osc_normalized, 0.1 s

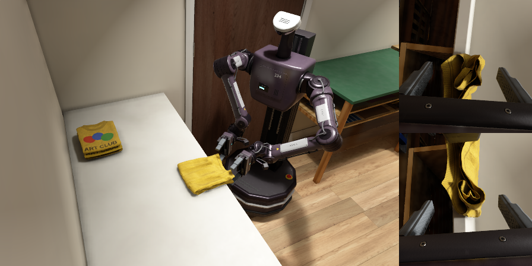R 583 23 804, 97 22 -8, 7 1 100, 96. L 635 148 804, 100 4 -8, 8 0 100, 96. Base. Camera 1422 605 1753, -60 -50 -62, -66 75 3

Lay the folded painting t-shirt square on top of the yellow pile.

[0.044, 0.014, 0.000, -0.007, 0.005, -0.001, -0.72, 0.046, 0.004, -0.001, -0.002, 0.007, -0.002, -0.70, 0.000, 0.000, 0.000]
